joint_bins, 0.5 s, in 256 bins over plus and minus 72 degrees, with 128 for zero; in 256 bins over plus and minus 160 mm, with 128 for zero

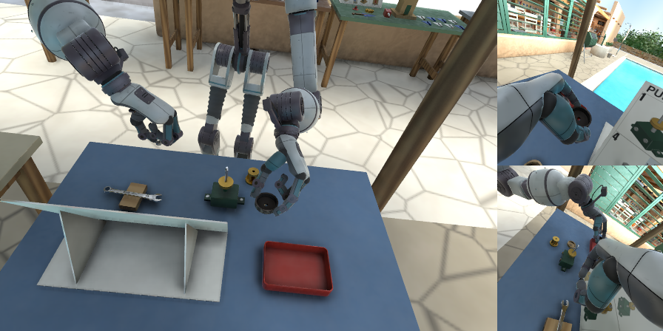R joints 99 34 -84 86 106 -60 -45, 743 -7 200, 1 1 -100, 1 100 1, 0, tips 23 43 134, 27 70 136, 9 55 84. L joints 36 18 -5 109 -2 -70 87, 806 302 162, 65 -37 -67, -49 -87 1, 32, tips 21 -22 153, 22 -93 155, 9 -55 79. Torso joints 505. Camera 1274 306 716, -71 -10 -69, -23 97 10

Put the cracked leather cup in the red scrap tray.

128 128 128 128 128 128 128 0 128 128 128 128 128 128 128 128 128 138 126 132 100 114 137 138 36 128 128 128 128 128 128 128 128 128 128
